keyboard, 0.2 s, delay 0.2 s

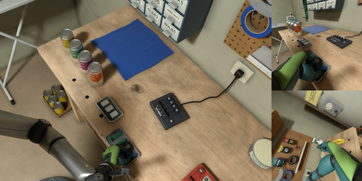R 101 579 -6, 54 -14 83, 83 27 -49, 96, tips 15 -12 123, 21 106 124, 4 106 125, -13 107 122, -28 104 102. L 10 922 255, 55 82 15, 22 3 -97, 0, tips 15 -36 124, 16 -58 126, 7 -44 70, -10 -40 62, -21 -40 56. Camera 941, 4 85 52, 100 -5 0

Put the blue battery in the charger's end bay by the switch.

L> d6 r19 w7 x1 middle 0 0 -2 ring 0 -1 -2 little 0 0 -1
